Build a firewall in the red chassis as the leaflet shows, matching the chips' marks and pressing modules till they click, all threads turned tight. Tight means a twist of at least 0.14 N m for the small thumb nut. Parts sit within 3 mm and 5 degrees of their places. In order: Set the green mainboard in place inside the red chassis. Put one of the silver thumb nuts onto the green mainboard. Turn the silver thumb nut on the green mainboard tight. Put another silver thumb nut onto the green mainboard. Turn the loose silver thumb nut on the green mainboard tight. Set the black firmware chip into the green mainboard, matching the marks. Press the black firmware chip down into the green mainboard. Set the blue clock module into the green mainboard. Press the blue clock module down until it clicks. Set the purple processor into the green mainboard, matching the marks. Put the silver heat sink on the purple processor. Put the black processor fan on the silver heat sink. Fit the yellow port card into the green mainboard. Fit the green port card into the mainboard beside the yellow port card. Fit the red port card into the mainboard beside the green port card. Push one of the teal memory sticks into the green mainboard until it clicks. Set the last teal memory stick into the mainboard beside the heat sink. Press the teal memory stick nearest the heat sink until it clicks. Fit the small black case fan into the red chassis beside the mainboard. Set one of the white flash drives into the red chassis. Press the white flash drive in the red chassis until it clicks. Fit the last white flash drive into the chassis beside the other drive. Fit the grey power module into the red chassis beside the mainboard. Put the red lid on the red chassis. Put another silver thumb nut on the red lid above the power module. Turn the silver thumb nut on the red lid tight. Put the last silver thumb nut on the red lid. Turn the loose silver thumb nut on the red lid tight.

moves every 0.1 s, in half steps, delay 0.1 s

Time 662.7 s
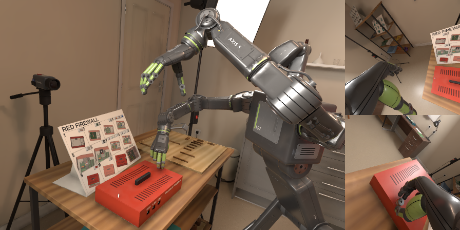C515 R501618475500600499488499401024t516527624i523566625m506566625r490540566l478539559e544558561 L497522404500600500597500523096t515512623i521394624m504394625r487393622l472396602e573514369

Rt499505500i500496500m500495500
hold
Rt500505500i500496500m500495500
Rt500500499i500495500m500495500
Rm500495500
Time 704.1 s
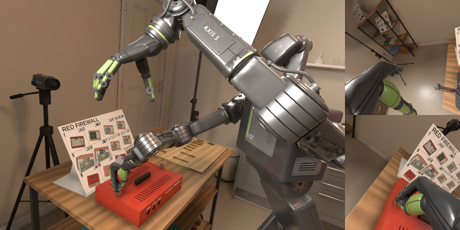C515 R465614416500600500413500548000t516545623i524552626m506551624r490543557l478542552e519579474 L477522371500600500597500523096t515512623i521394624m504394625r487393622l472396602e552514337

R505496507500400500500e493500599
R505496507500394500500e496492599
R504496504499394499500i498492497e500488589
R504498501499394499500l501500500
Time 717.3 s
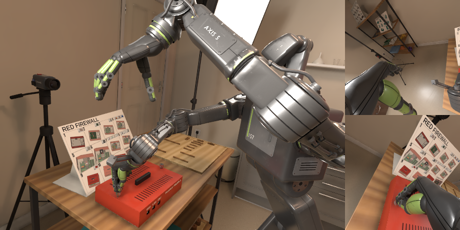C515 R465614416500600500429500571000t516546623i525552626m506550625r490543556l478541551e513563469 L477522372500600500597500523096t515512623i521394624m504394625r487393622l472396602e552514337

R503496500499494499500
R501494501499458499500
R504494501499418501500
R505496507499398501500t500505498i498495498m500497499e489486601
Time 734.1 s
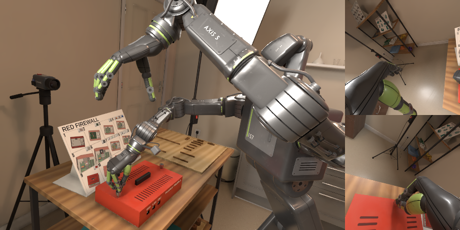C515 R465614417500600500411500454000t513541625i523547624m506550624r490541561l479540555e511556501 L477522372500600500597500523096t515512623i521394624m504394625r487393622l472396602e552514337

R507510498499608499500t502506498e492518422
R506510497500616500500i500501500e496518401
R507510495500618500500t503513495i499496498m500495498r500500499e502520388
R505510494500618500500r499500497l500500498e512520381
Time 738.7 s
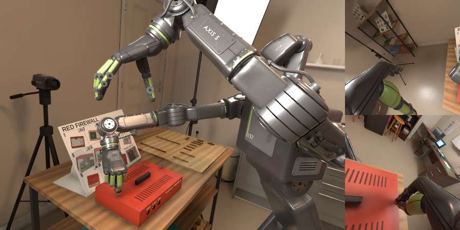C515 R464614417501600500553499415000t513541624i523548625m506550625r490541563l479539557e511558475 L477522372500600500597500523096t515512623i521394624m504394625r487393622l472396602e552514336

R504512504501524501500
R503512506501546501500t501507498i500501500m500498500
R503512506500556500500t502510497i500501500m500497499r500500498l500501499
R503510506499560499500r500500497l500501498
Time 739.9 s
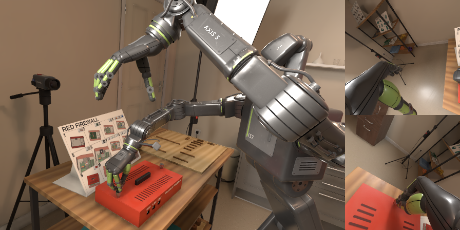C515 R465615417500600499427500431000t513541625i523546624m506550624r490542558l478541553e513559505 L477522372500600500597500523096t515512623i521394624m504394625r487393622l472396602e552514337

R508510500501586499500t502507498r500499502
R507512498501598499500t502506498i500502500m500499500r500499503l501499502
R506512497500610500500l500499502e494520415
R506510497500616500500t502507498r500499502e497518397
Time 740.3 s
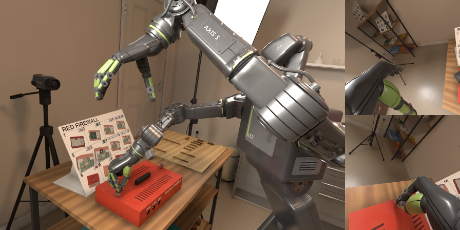C515 R465615417500600499400500496000t513540625i522547624m506549624r490541561l479540555e512562493 L477522372500600500597500523096t515512623i521394624m504394625r487393622l472396602e552514337

R504510496501618499500t502509497i501500500m499498500r500500501l500500501e505518385
R505510494501618499500r500500499l500501500e515516378
R505510494500614500500l501501499e522510376
R504510496500598500500t502508498i500501500m500499500e525500390
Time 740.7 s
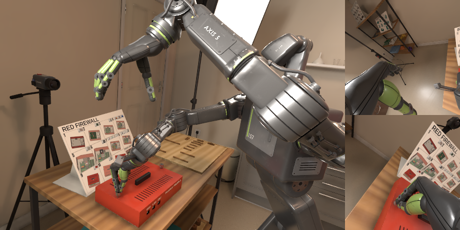C515 R465615417500600499432501573000t513541625i523546624m505549624r490541561l478540556e514564469 L477522372500600500597500523096t515512623i521394624m504394625r487393622l472396602e552514337

R504510496501578499500t502507498e524482406
R503510497501568499500r500500501l500500501e526468410
R501506499500552500500t502507498e524468427
R501498499499526501500t502508498m500498500
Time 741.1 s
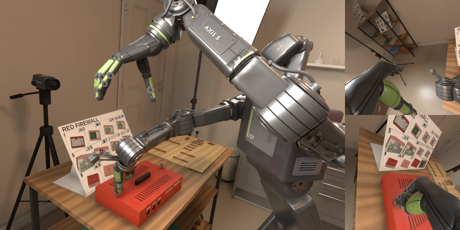C515 R465615416500600500476500597000t513542625i523547624m506550624r490541561l479540556e518558451 L477522372500600500597500523096t515512623i521394624m504394625r487393622l472396602e552514337

R501492499499492501500e492488509
R503494503499458501500t502507498i500501500l500500499e473494556
R505496507500438500500t502505498i500502500m500498499l500499500
R506498508500422500500r500500501l500499501
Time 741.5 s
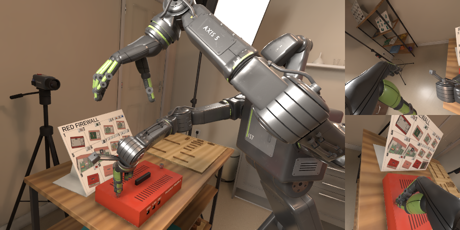C515 R465614415500600500453500588000t513542625i523547624m506550625r490541562l478540556e514557460 L477522371500600500597500523096t515512623i521394624m504394625r487393622l472396602e552514337

R506496505500410500500t502506498i500501500r500500502e476490594
R504498504500402500500t502508498i500500499m500497499r500500501e480488596
R503498503499400499500t502509497m500497498r500500499l501501499
R503498503499400499500r500500498
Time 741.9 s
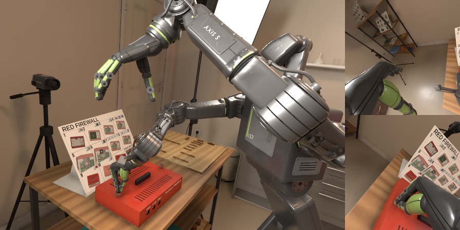C515 R466614416500600500407500536000t513541625i523547624m506550625r490541563l478539557e510555481 L477522371500600500597500523096t515512623i521394624m504394625r487393622l472396602e552514336

R502496504499400501500t502503499i501503500m500499499
R502498504497400500500t502504499m500499500r500500501l500500501
R502498504499400499500t501503499l500499501e507486572
R500502503497426500500
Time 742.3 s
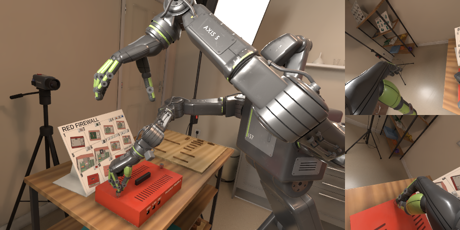C515 R466614417500600500407501463000t513541625i523547625m506551625r490541562l479540556e510553499 L477522372500600500597500523096t515512623i521394624m504394625r487393622l472396602e552514337

R499508501499466501500r500500501l500500501
R501512499500518500500l500500501
R503512497500568497500t502506498
R503510497500596497500t502509498i500501500m500498500e493518428
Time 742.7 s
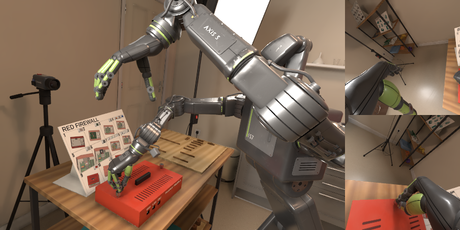C515 R465615417500600500405500469000t513540625i523547624m506549624r490541563l478540557e510554498 L477522372500600500597500523096t515512623i521394624m504394625r487393622l472396602e552514337

R503510497499604499500t503511497i500500499m500498499r499500498l500500498e495518414
R503510497500604500500r499500497e500520405
R504510496500604500500t502508498i500501500m500499500e506514399
R503510497500604500500r500500499e511512391
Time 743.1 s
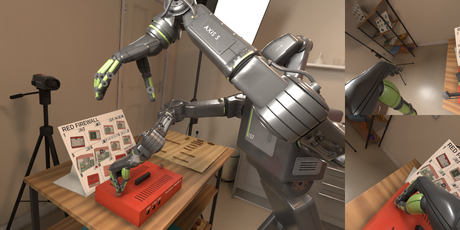C515 R465615417500600499409500542000t513541625i523546624m506549624r490541561l478540556e510556480 L477522372500600500597500523096t515512623i521394624m504394625r487393622l472396602e552514337

R501510496500604500500e521516389
R501510496501596499500r500500501e529516394
R503510497501582499500e533510402
R501510499500574500500
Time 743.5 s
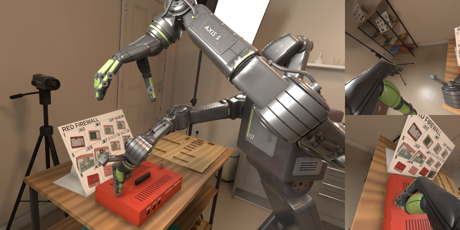C515 R465615416500600500456500590000t513541625i523546624m506549624r490541561l478540556e515557459 L477522372500600500597500523096t515512623i521394624m504394625r487393622l472396602e552514337

R501510499499554501500
hold
R504510501500508500500
hold
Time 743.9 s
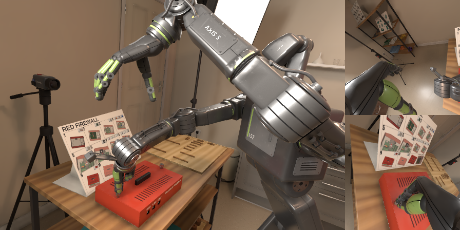C515 R465615416500600499478501598000t513541625i523546624m506549624r490541562l478540556e519557450 L477522371500600500597500523096t515512623i521394624m504394625r487393622l472396602e552514337

hold
R504508501i501503501
R504500501t503505498i502507502m500501500l501500501
R503492503500496500500t502497499i502510502m500508501r500500502l501500502
R502490504500472500500t502489500i501512501m500514501l501500503
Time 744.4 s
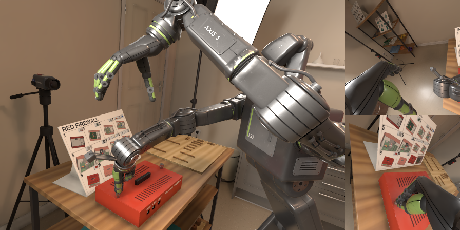C515 R465615415500600499478501598000t514542625i523548625m506551625r490541562l479540556e518557451 L477522371500600500597500523096t515512623i521394624m504394625r487393622l472396602e552514337

R503490508499446501500t501486500i501515501m500514501r500500502l500499502
R503494511499430501500i500512499r500500502l500500502e468496591
R503496508500416500500i500509499r500500502e472488586
R504496501500406500500e480486593
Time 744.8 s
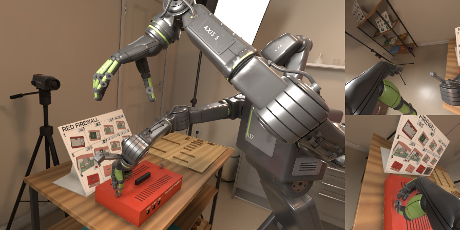C515 R465614417500600499440500580021t515529624i524563626m506565626r490541565l478539559e511556469 L477522372500600500597500523096t515512623i521394624m504394625r487393622l472396602e552514337

R503498500500402500500
R501498499499400499500
R501498499499400499500e497486586
R501498501499402499500
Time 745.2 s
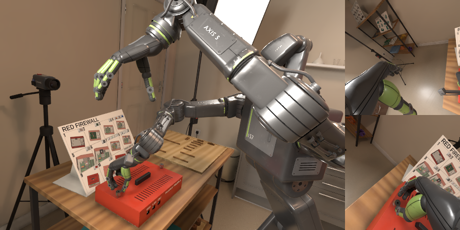C515 R465613417500600500402500518023t515528624i524566625m506566626r490541565l478539559e509553489 L477522371500600500597500523096t515512623i521394624m504394625r487393622l472396602e552514337

R501496501497402500500
R503496500497404500500e508492562
R501496499499412501500e505478539
R499496499497422500500
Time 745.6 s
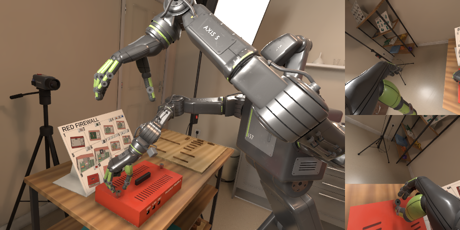C515 R465614417500600501415501448023t515528624i524566625m506566626r490541565l478539559e511550502 L477522372500600500597500523096t515512623i521394624m504394625r487393622l472396602e552514337

R499498499499428499500
R500496500499432499500
R501496499497434500500
R501502499497450500500
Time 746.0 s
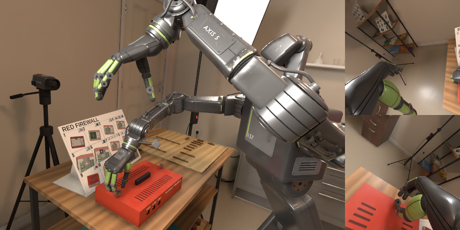C515 R465613417501600500453500412023t515528624i524566625m506566626r490541565l478539559e511551503 L477522372500600500597500523096t515512623i521394624m504394625r487393622l472396602e552514337

R503514500500476500500
R503520500
R503520500
R503512500
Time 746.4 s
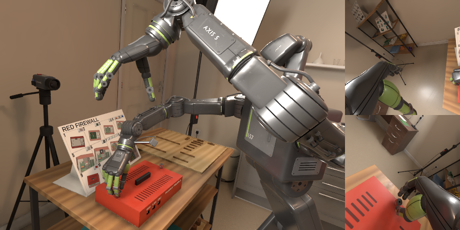C515 R465617416501600500469500405023t515528624i524566625m506566626r490541565l478539559e511555502 L477522372500600500597500523096t515512623i521394624m504394625r487393622l472396602e552514337

hold
hold
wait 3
R501498499
hold
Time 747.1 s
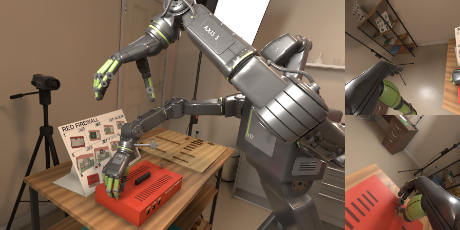C515 R465618416501600500468500405023t515528624i524566625m506566626r490541565l478539559e511555502 L477522372500600500597500523096t515512623i521394624m504394625r487393622l472396602e552514337

hold
Rt500502500i500499500m500498500
R503496500t500505500i500495500m500494500
Rt500505500
Rt500502500i500495500m500494499
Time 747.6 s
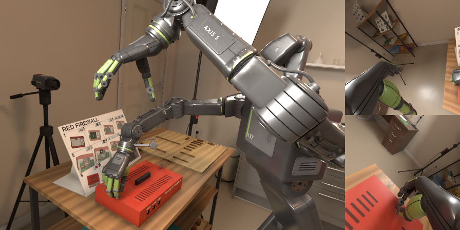C515 R465618416501600500468500405017t515530625i524562625m506561626r490541565l478539559e511555502 L477522372500600500597500523096t515512623i521394624m504394625r487393622l472396602e552514337

R503498500t500499500i500495500m500494500
Ri500495500m500494500
Rt500502500i500499500m500499500
Rt501513496i499497498m500496497r500500499l500500499
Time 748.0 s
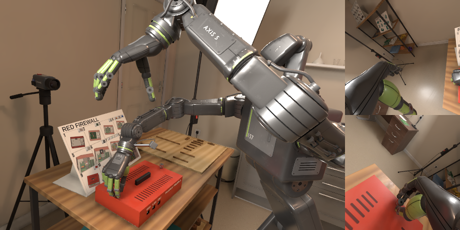C515 R465618416500600500468500405015t515528625i524559626m506557626r490541565l478539559e511555502 L477522372500600500597500523096t515512623i521394624m504394625r487393622l472396602e552514337

Rt502523493i498493497m500493495r500500497l501500497
Rt503528490i498489496m499489494
Rt502522493i498490497m499490495r500500497
R503496500499516501500t501517494i498492497m500492496r500500497l501500498
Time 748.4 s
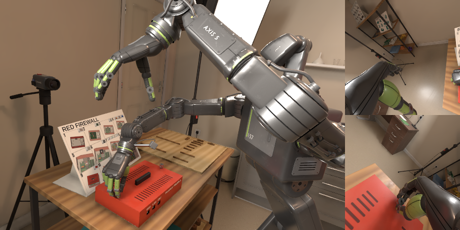C515 R465618416501600500468500405011t515533624i524559625m505558625r490541563l479539557e511555502 L477522372500600500597500523096t515512623i521394624m504394625r487393622l472396602e552514337

R501496499499542501500l500500498
R503498500500558500500r500500497l500500498e499488504
R504498501500564500500l500500498e503520500
R504498501500574500500m499491496r500501497l500501498e510558493
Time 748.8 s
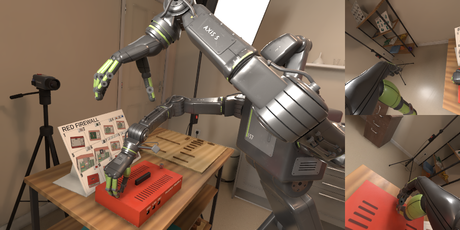C515 R465618416500600500436500424012t513532624i523559625m507559625r490541559l479539554e512555504 L477522372500600500597500523096t515512623i521394624m504394625r487393622l472396602e552514337

R501496501500588500500t504519494i499492497m499489495l500501498e509564476
R501496501500600500500t505521492i498490496m499488494r500501498
R501496501501608501500t505524491i498489496m499487493r500501498l500501498
R501496501501612501500
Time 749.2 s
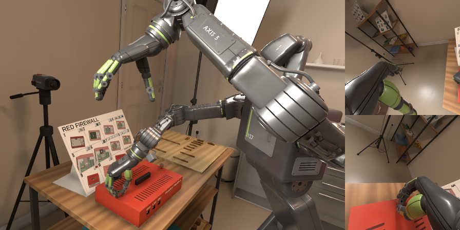C515 R465618416500600499401500484011t513533624i524558625m506559625r490542557l478541552e513565495 L477522372500600500597500523096t515512623i521394624m504394625r487393622l472396602e552514337

R501496501500612500500r500501499l500501499e497506397
R503496503500584500500t506524491m499487494
R503494503503540500500
Rt510524491r499501500
